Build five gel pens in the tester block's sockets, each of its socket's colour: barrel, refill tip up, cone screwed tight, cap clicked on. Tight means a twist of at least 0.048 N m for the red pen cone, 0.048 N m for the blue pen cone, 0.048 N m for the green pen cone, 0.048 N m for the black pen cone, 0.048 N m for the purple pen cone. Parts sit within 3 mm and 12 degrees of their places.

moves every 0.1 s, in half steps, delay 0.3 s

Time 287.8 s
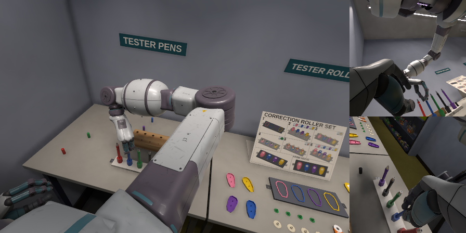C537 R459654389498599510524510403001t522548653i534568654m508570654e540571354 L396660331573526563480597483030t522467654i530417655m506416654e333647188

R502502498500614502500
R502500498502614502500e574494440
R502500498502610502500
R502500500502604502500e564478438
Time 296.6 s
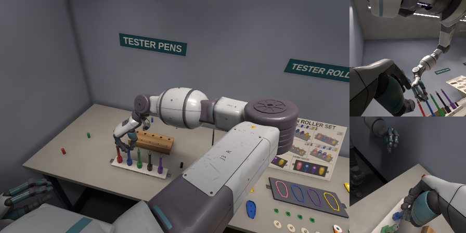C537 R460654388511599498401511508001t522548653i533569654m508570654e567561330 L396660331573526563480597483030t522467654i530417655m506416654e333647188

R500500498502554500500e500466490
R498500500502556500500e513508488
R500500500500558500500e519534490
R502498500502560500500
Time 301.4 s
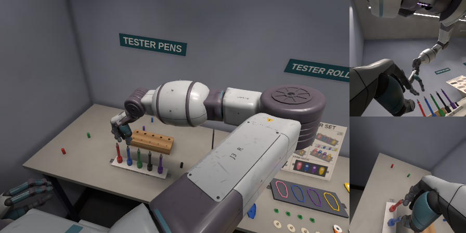C537 R456641388510599495415511551025t521535654i534581655m509581655e569553326 L396659331573526563480597483030t522467654i530417655m506416654e333647188

R493496503498424500500
R490500500498418500500
R487498501498410500500e452532553
R487498501498404500500e440522561
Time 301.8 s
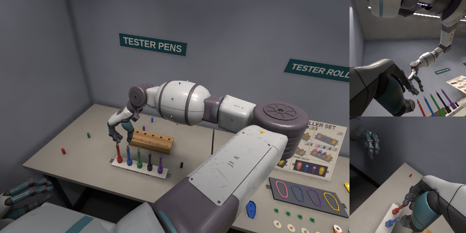C537 R456640389511599500401511501025t521535654i534581655m509581655e567567331 L397660331573526563480597483030t522467654i530417655m506416654e333647188

R487498501498402500500e432516563
R487500501498402498500e426512562
R487498503498402498500e422504559
R487500503498404498500e421486555
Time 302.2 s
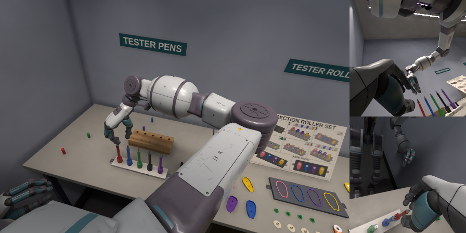C537 R453640389507600507423510436025t521535654i534581655m509581655e556573342 L396660331573526563480597483030t522467654i530417655m506416654e333647188

R485502505501404496500e422478549
R484502507501402496500e423482545
R482508507501402496500e426476540
R482516507501408496500e430446532
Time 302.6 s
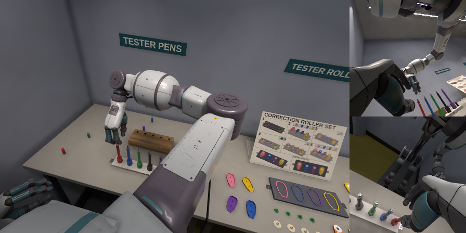C537 R450639390500599511485510402025t521535654i534581655m509581655e541572353 L396659331573526563480597483030t522467654i530417655m506416654e333647188

R489532504501434496500e446454522
R494548501500464498500e471494512
R498550500500486500500
R502542500
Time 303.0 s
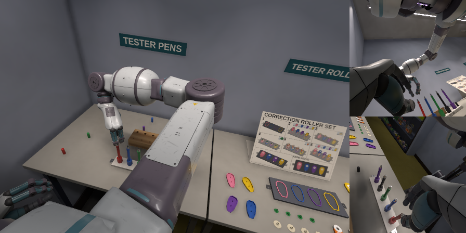C537 R447643392494599509547510413025t521535654i534581655m509581655e528564360 L396660331573526563480597483030t522467654i530417655m506416654e333647188

R502524500
hold
hold
hold
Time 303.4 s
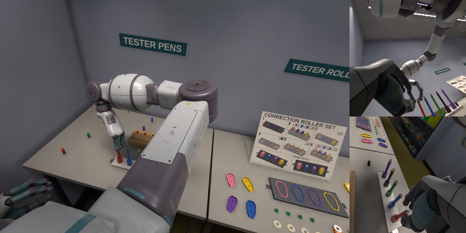C537 R447652392494599508553510416025t521535654i534581655m509581655e526568361 L396660331573526563480597483030t522467654i530417655m506416654e333647188

R496508501t500503500i500497500m500498500
R494512501t500506500i500494500m500494500
R494510499t500506500i500494500
R498502500t500506500i500494500m500494500
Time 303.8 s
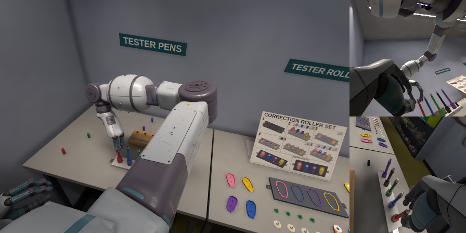C537 R446652392494599509553511416024t521536654i534580655m509581655e526569361 L396659331573526563480597483030t522467654i530417655m506416654e333647188

Rt500505500i500494500m500494500
Rt500505500i500494500m500494500
Rt500505500i500493500m500494500
R500500502500504500500t500500499i499499499m500494499
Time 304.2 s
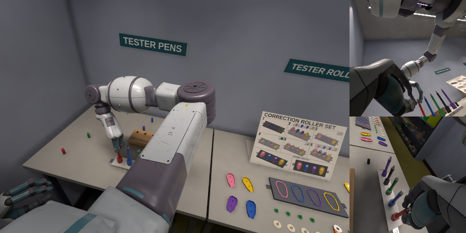C537 R445654391494599508553510416009t521543654i534573655m509573655e525570361 L396660331573526563480597483030t522467654i530417655m506416654e333647188

R500500502500522500500t501505498i499496498m500498498e507500497
R500502500500548500500t501513496i498494497m499496497
R502500500500578500500t502519494i498491497m499494496e534510485
R504500501500600500500i498491497m499493497
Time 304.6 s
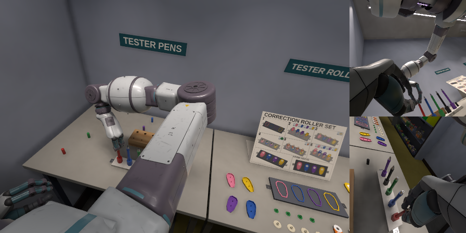C537 R445654392495599509546510412005t521543654i534570655m510568655e526570361 L396660331573526563480597483030t522467654i530417655m506416654e333647188

R504500501500612500500i498490497e566510467
R502502498500614502500e574504460
R502498500500614502500e580496451
R502500498500612502500e581490445
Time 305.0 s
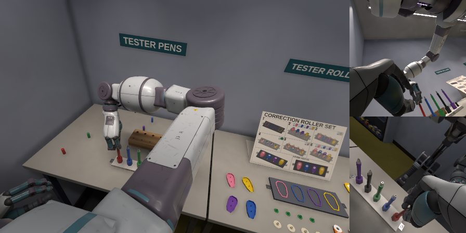C537 R446654392503599510479511403002t521547653i534569655m509568654e535572357 L396660331573526563480597483030t522467654i530417655m506416654e333647188

R502500498502608502500
R502500498502604502500e566466446
R502498498501592504500
R500498498504578503500e534450464
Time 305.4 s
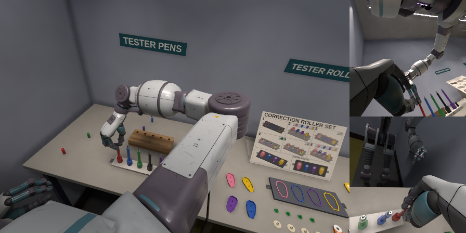C537 R447654391511599504414512451001t521547653i534569655m509568654e551570347 L396660331573526563480597483030t522467654i530417655m506416654e333647189

R500500498502572502500e518436473
R500498500502566502500
R500498498502558500500
R498498498502554500500
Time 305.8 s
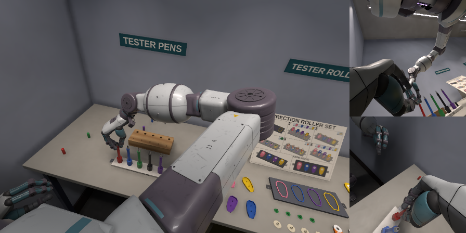C537 R447654391511599498401511511001t521547653i534569655m509568654e557558339 L396660331573526563480597483030t522467654i530417655m506416654e333647188

R500500498502552500500e489460496
R500500498502552500500e512510492
R500500498500558500500
R502500498500562500500
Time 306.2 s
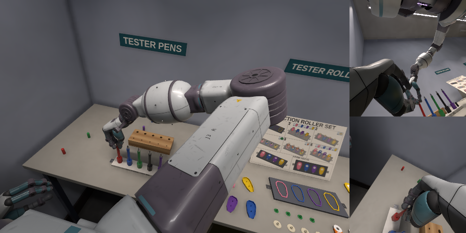C537 R446654391509599494415511551001t521547653i534569655m509568654e556546338 L396660331573526563480597483030t522467654i530417655m506416654e333647189

R498498500502562498500
R496500499502570498500
R496500499502580498500e476524528
R498500500500588498500
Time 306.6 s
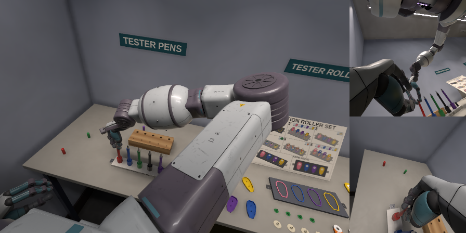C537 R447654390505599490445511583001t521547653i534569655m509568654e558552337 L396659331573526563480597483030t522467654i530417655m506416654e333647188

R498500500500596498500e443514549
R496500499500604498500e425510558
R496500499501608496500e416512560
R496498501499608496500
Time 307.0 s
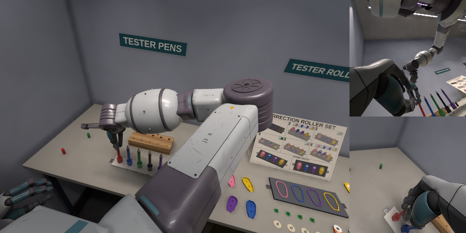C537 R446654390497599489508512599001t521547653i534569655m509568654e551557345 L396660331573526563480597483030t522467654i530417655m506416654e333647188

R496500499499590496500e431520545
R498500500499564496500
R500498500501534496500t502510497i498495498m500498498
Rt501498499i500504499m500505499
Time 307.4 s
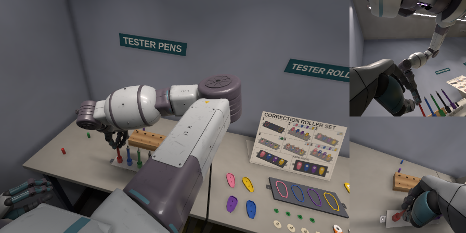C537 R445654391490599493574512566001t521547653i534569655m509568654e536561355 L396660331573526563480597483030t522467654i530417655m506416654e333647188

Rt501491500i500509499m500510500
R498500500498498500500t500490501i500509500m500510501
Rt500491501i499507500m500508501
Rt500496500i499502500m500503500
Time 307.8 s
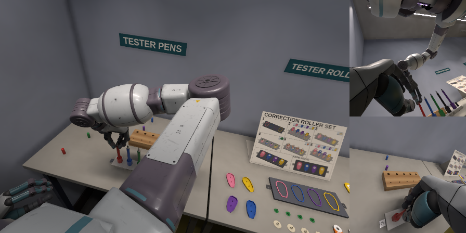C537 R446654391491599495583511554009t521544652i534573654m509573653e533562357 L396659331573526563480597483030t522467654i530417655m506416654e333647188

Rt500499500
Rm500499500
hold
hold
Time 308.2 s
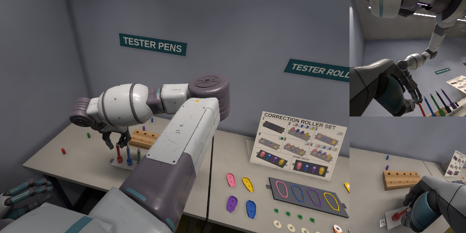C537 R445654391491599494583511555023t521536653i533579654m509580654e533562357 L396660331573526563480597483030t522467654i530417655m506416654e333647188

hold
R500500500500498500500
R500498498500478500500
R502496498500452500500e528480481
R502494498500422500500
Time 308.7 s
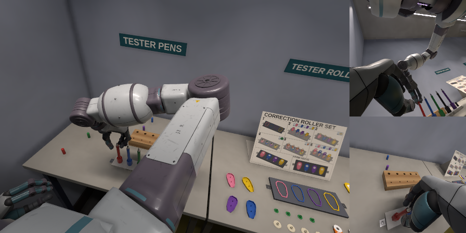C537 R445654391491599494583511555023t521536653i533579654m509579654e533562357 L396660331573526563480597483030t522467654i530417655m506416654e333647188

R502492500502400502500e569472451
R504494499502392502500e582480441
R504492499500392502500e580486439
R502494498500398502500e567490444
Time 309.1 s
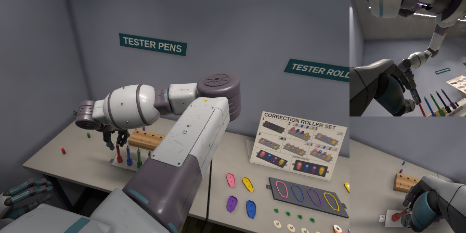C537 R445653390496599490542511590023t521536653i533579654m509579654e542557351 L396660331573526563480597483030t522467654i530417655m506416654e333647188

R502492502501408504500
R502496502499418504500e541488461
R502496502499430504500e517468475
R502496502500438502500e505460485
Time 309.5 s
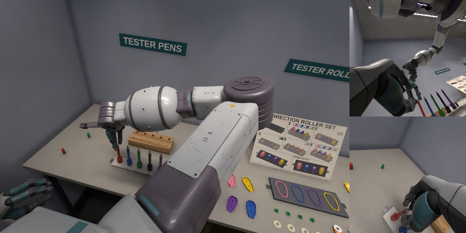C537 R446652390504599490468511594023t521536653i533579654m509579654e556554340 L396659331573526563480597483030t522467654i530417655m506416654e333647188

R502498500500442502500e498468491
R500498500500444502500
R499496504500444502500e506516499
R500504502498444502500e522566501
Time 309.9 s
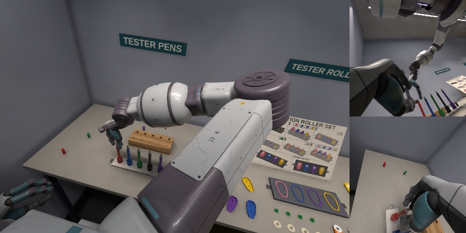C537 R447651390508599493427511568023t521536653i533579654m509579654e557547336 L396660331573526563480597483030t522467654i530417655m506416654e333647188

R502500502498446502500e529600500
R502500500498444502500e520604502
R502502500500436500500
R500500502500430500500
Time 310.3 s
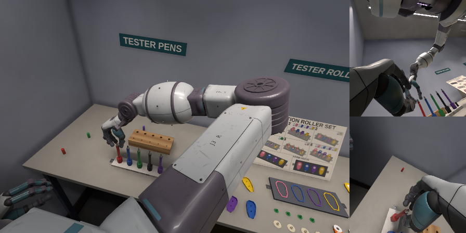C537 R447651391510599497406510532023t521536653i533579654m509579654e561558336 L396660331573526563480597483030t522467654i530417655m506416654e333647188

R498504500498424500500
R498502500498414500500e457536540
R498504502498406498500
R498504502500398498500e429518557
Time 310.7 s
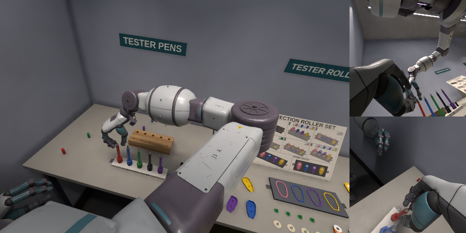C537 R447651391510600502402510481023t521536653i533579654m509579654e559573340 L396660331573526563480597483030t522467654i530417655m506416654e333647188

R498506502500390498500
R498504502500386498500e417502554
R496504501499386496500e414476551
R498506502501388496500e419468544
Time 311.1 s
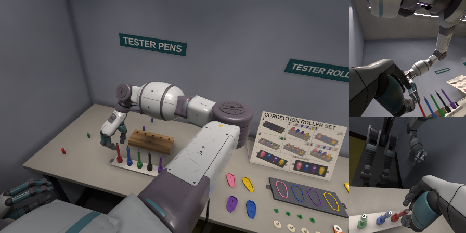C537 R447652391504600509443510418023t521536653i533579654m509579654e546579350 L396660331573526563480597483030t522467654i530417655m506416654e333647188

R498508500501390496500t500502500m500499500
R500504502501408496500t500505500i500496500m500496500e450482524
R500504500503434496500t500505500
R500502500503464496500t500505500i500496500m500496500
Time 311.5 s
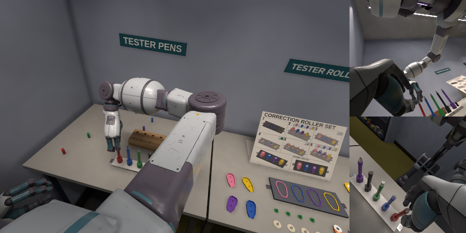C537 R446653392495599509523510403022t521537653i533579654m509579654e531575359 L396660331573526563480597483030t522467654i530417655m506416654e333647188

Rt500505500i500495500m500496500
R502500502500498498500t500505500m500496500
R500500500500500498500t500505500i500495500m500496500
R500500500t500500499i501500500m500496500
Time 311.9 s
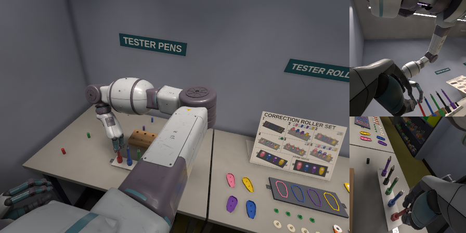C537 R446654391493599508553511416011t521543653i533574655m509574654e526574361 L396659331573526563480597483030t522467654i530417655m506416654e333647188

Rm500496500
Rm500498500
Rt501508498i499496499m500499499
Rt501512497i499494498m500498498
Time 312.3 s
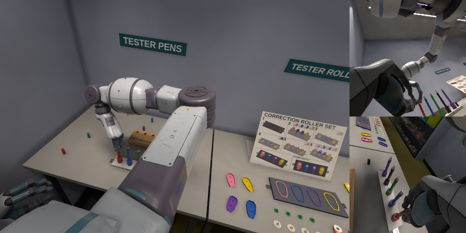C537 R446654392494599508553510416007t521544653i534572655m509570655e526573361 L396660331573526563480597483030t522467654i530417655m506416654e333647188

Rt501509499i499495499
Rt501508498i499494498m500497498
R500500500500502500500t501510497i498493498m500496498
R500500500500520500500t501511497
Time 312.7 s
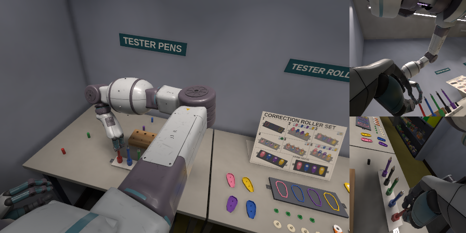C537 R446654392494599508553510416003t521547653i534572655m509569654e526573361 L396660331573526563480597483030t522467654i530417655m506416654e333647188

R500500500500546500500e516506493
R502500500500576500500
R502500500500600500500t502513496i499492498m499495498e550514476
R504502501500610502500t503515495i499491497m499494497e564510466
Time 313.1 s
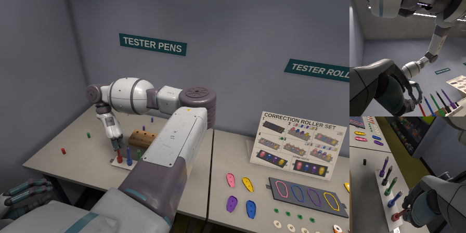C537 R446654392496599509538510408003t520547653i534571655m509569654e527574361 L396660331573526563480597483030t522467654i530417655m506416654e333647188

R504502499500612502500
R503502496500614502500t504515495i498491497m500493498e580504451
R502500498500614502500m500494498
R502500498502608502500e577484445
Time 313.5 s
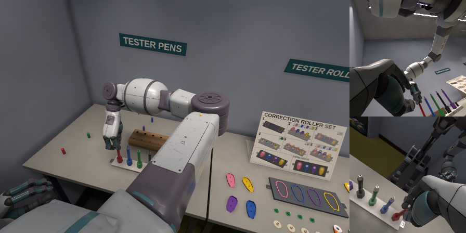C537 R446654392505599510461511408001t520548653i535570655m508569653e539577354 L396660331573526563480597483030t522467654i530417655m506416654e333647188

R503502496502602502500
R502500498501592504500e555466452
R500500498501580504500
R500500498502574502500
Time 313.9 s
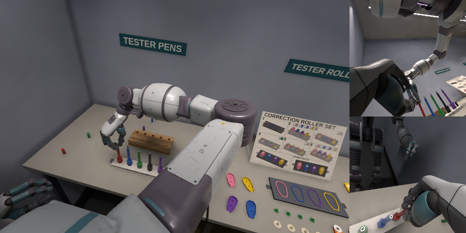C537 R447654391511599503407512466001t520548653i535570655m509568654e554573344 L396660331573526563480597483030t522467654i530417655m506416654e333647188

R500502498502570502500e517446477
R500500498502564500500
R498500498502558500500
R498500498502556500500e506482491
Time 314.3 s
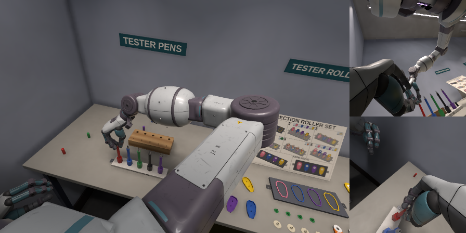C537 R447654391510599497403511523001t520548653i535570655m509568654e560563338 L396660331573526563480597483030t522467654i530417655m506416654e333647188

R500500498502558500500
R500500498502562500500
R500500500502562500500t505515495i497490496
R498500500502564498500
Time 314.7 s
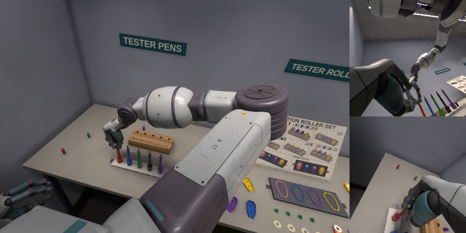C537 R447654391508599492422511562001t520548653i535570655m509568654e561557336 L396660331573526563480597483030t522467654i530417655m506416654e333647188

R498500500500572498500e479516522
R498500500500582498500
R496500499500590498500e457514542
R496500499502598498500e438510552
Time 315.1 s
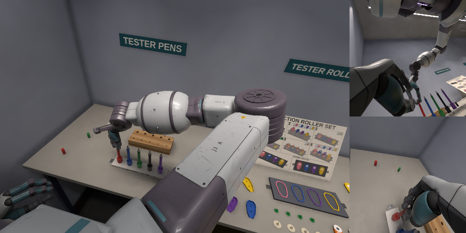C537 R447654390503599489462511592001t521548653i534570655m509568654e559561338 L396660331573526563480597483030t522467654i530417655m506416654e333647188

R496500501500606498500
R498500502501610496500e416520562
R498500500499604496500
R498500500499582496500e437518540
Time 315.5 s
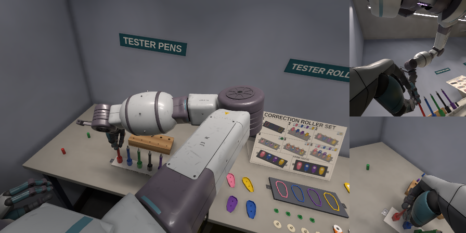C537 R446654390494599489533512594001t521548653i534570655m509568654e548565348 L396659331573526563480597483030t522467654i530417655m506416654e333647188

R498500500499554496500t503509497i499494498m500497499
R500500500501526496500t500502500i500499500m500499500
Rt500499500i500501500m500501500
hold
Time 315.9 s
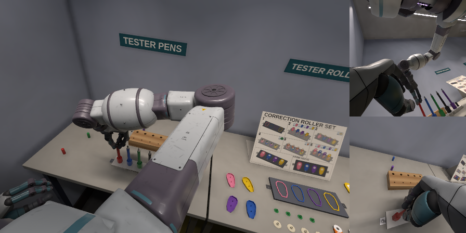C537 R445654391490599494581512557001t521548653i534570655m509568654e536569356 L396659331573526563480597483030t522467654i530417655m506416654e333647188

R500500500t500500499i499501500m500501500
Rt500499500m500501500
Rt501496500i500504500m500505500
Rt501492500i500508499m500510500
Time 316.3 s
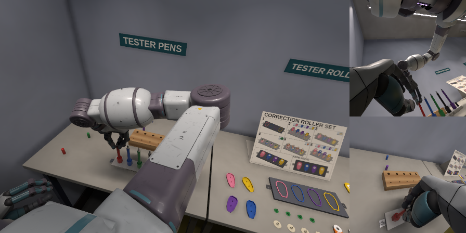C537 R445654391491599494583511554005t520546653i534572655m509569654e535569357 L396660331573526563480597483030t522467654i530417655m506416654e333647188

Rt501492500i499509499m500512500
hold
Ri500501500m500501500
Ri500498500
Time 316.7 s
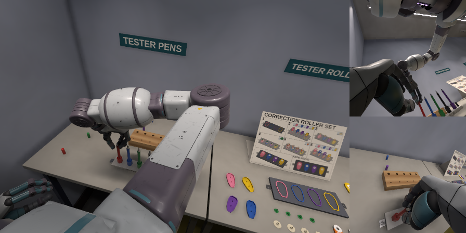C537 R445654391491599494583511554019t521539653i534579654m509579654e535569357 L396660331573526563480597483030t522467654i530417655m506416654e333647188

R500500500500494500500
R500498500500472500500
R500496500500446500500e535478479
R502494498500416502500
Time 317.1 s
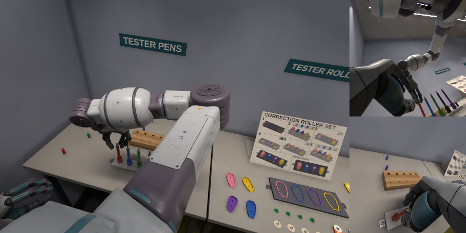C537 R445654391491599494582510556023t521537653i533580654m509580654e535569357 L396660331573526563480597483030t522467654i530417655m506416654e333647188

R502492498500396502500e578472447
R504492499500390502500e582474439
R502492498502394502500e574482440
R502494498502402502500e565488444
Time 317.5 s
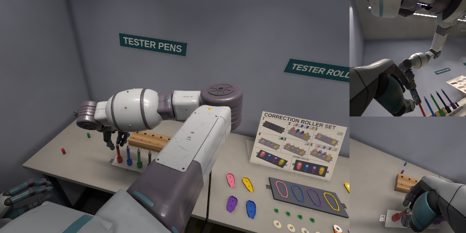C537 R446653390496599489538511592022t521537653i533579654m509580654e546564350 L396660331573526563480597483030t522467654i530417655m506416654e333647188

R502494500500408502500
R502494502500418502500
R502498502499428504500e515470479
R502498500499436504500
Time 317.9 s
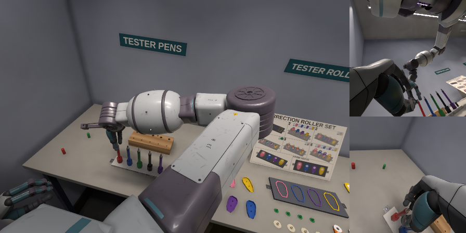C537 R446652390505599490465511593022t521537653i533579654m509580654e558560339 L396659331573526563480597483030t522467654i530417655m506416654e333647188

R500496502500438502500e499474494
R500498502500438502500
R500498502500440502500
R500500500498442502500e509556504
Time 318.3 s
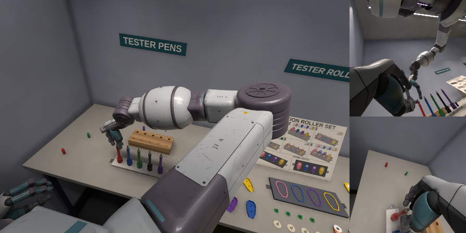C537 R447651390509599493424511564022t521537653i533579654m509580654e560554336 L396660331573526563480597483030t522467654i530417655m506416654e333647188

R500500500498440502500e511590506
R502502500498434502500
R502500502498430500500
R498502502498426500500
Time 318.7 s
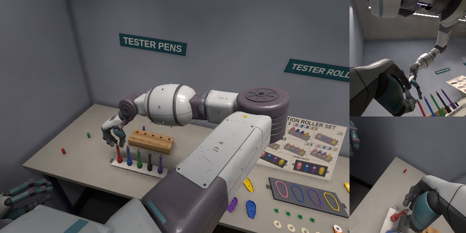C537 R447651391510599498403510524022t521537653i533579654m509580654e562564336 L396660331573526563480597483030t522467654i530417655m506416654e333647188

R496504499498418500500e459538539
R498504500498408500500
R498504502498398498500e432522553
R498506502498392498500e421510557
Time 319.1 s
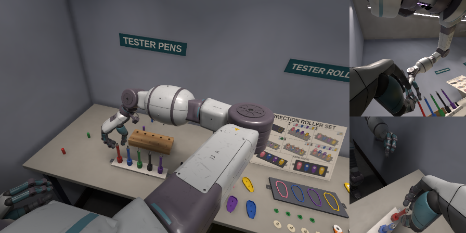C537 R447651391509600504406510468022t521537653i533579654m509580654e557575342 L396660331573526563480597483030t522467654i530417655m506416654e333647188

R496504501500388498500
R496508499501386496500e418486552
R498506500501388496500e419468546
R498504500499388496500i500501500e429472536
